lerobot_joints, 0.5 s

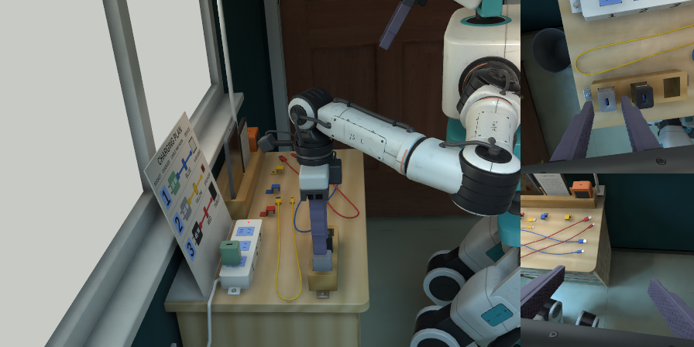R joints 118 81 -65 137 -65 95 -125, 327 -250 278, 46 23 -85, 19 -97 -16, 128. L joints 113 95 -101 117 94 -102 36, 322 456 96, 0 0 -100, 22 -97 0, 42. Torso joints 236. Camera 34 1361 709, 36 -82 -44, -93 -35 -10
{"right_j1.pos": 117.6, "right_j2.pos": 80.9, "right_j3.pos": -64.6, "right_j4.pos": 136.8, "right_j5.pos": -64.7, "right_j6.pos": 94.9, "right_j7.pos": -124.9, "right_grip.pos": 100, "left_j1.pos": 112.7, "left_j2.pos": 95.1, "left_j3.pos": -100.7, "left_j4.pos": 117.5, "left_j5.pos": 93.7, "left_j6.pos": -101.5, "left_j7.pos": 35.8, "left_grip.pos": 33, "t1.pos": 236.2}

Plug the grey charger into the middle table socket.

{"right_j1.pos": 117.5, "right_j2.pos": 80.9, "right_j3.pos": -64.6, "right_j4.pos": 136.8, "right_j5.pos": -64.7, "right_j6.pos": 94.9, "right_j7.pos": -125.0, "right_grip.pos": 100, "left_j1.pos": 108.9, "left_j2.pos": 96.0, "left_j3.pos": -103.3, "left_j4.pos": 118.2, "left_j5.pos": 90.9, "left_j6.pos": -96.0, "left_j7.pos": 35.4, "left_grip.pos": 33, "t1.pos": 236.2}
